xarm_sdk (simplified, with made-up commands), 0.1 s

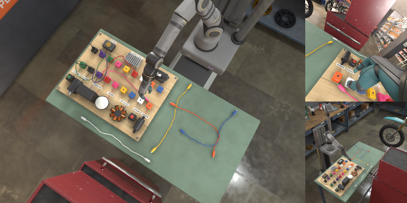R 553 -103 111, 4 20 -98, 98 -21 0, 16, tips 12 19 104, 13 59 106, 6 37 62. Base. Camera 787 75 1159, -20 -12 -97, -53 85 0
arm.set_servo_cartesian([553.2, -103.2, 111.5, -180.0, -11.8, 78.1])
arm.set_gripper_position(174)
arm.move_thumb(12.5, 19.1, 104.2)
arm.move_index(12.7, 59.5, 105.6)
arm.move_middle(5.6, 36.8, 62.0)
base.move(0.0, 0.0, 0.0)

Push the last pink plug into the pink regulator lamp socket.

arm.set_servo_cartesian([552.0, -101.4, 75.3, -180.0, -11.8, 75.1])
arm.set_gripper_position(176)
arm.move_thumb(12.6, 18.9, 104.2)
arm.move_index(12.6, 59.4, 105.6)
arm.move_middle(5.6, 36.9, 62.0)
base.move(0.0, -0.1, 0.0)
